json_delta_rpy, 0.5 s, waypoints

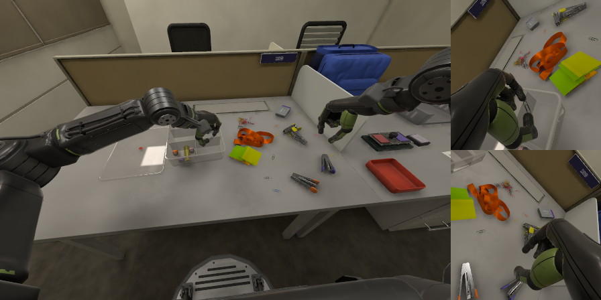R 403 -332 161, 0 0 -100, 99 17 0, 14, tips 15 27 124, 15 67 125, 6 44 74, -10 40 66, -21 39 60. L 499 2 86, 9 -9 -99, -74 66 -13, 11, tips 17 -28 107, 18 -65 108, 6 -44 66, -10 -42 59, -21 -41 53. Base. Head -6 46. Camera 101 -9 439, 69 -7 -72, -10 -100 0

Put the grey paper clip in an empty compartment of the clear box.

{"right": {"position": {"x": 0.1, "y": -0.2, "z": 0.2}, "rotation": {"roll": 0.0, "pitch": -0.1, "yaw": 0.0}, "thumb": {"thumb_x": -0.1, "thumb_y": 0.1, "thumb_z": 0.0}, "index": {"index_x": -0.1, "index_y": -1.1, "index_z": -0.1}, "middle": {"middle_x": -0.3, "middle_y": -0.6, "middle_z": -0.4}, "ring": {"ring_x": -0.1, "ring_y": 0.0, "ring_z": -0.5}, "little": {"little_x": 0.3, "little_y": -0.1, "little_z": 0.1}}, "left": {"position": {"x": 12.0, "y": 9.0, "z": -12.1}, "rotation": {"roll": -0.2, "pitch": -0.3, "yaw": 0.0}, "grip": 0.00, "thumb": {"thumb_x": 0.0, "thumb_y": -2.0, "thumb_z": -1.0}, "index": {"index_x": 0.1, "index_y": 4.0, "index_z": -1.0}, "middle": {"middle_x": 0.0, "middle_y": -1.0, "middle_z": -0.5}, "ring": {"ring_x": -0.6, "ring_y": -0.6, "ring_z": 0.1}, "little": {"little_x": -0.2, "little_y": -0.2, "little_z": 0.2}}, "base": {"forward": 0.2, "left": 0.2, "turn_left": 0.0}, "head": {"pan": 0.1, "tilt": 0.0}}
